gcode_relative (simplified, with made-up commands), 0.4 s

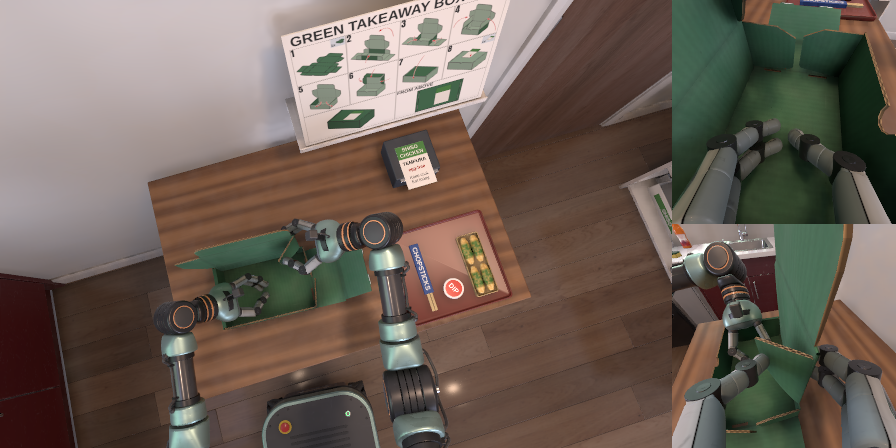R 661 -68 168, 9 84 -53, 99 -10 0, 33, tips 0 -24 144, 12 26 146, -12 26 146. L 595 24 25, 14 -70 -70, -98 -18 -2, 6, tips 0 13 145, 12 -12 147, -12 -9 145. Base. Camera 491 -146 1147, 21 -4 -98, -20 -98 0

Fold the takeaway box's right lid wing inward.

T1 G91 G1 X5.9 Y12.8 Z0.0 A0.0 B0.0 C0.0 S20.2
T1 M100 (thumb) 0.0 0.5 1.3
T1 M100 (index) 0.0 -2.0 0.9
T1 M100 (middle) 0.0 -2.5 0.2
T2 G91 G1 X0.2 Y0.4 Z-0.3 A0.0 B0.0 C0.0 S16.1
T2 M100 (middle) 0.0 -3.2 0.2
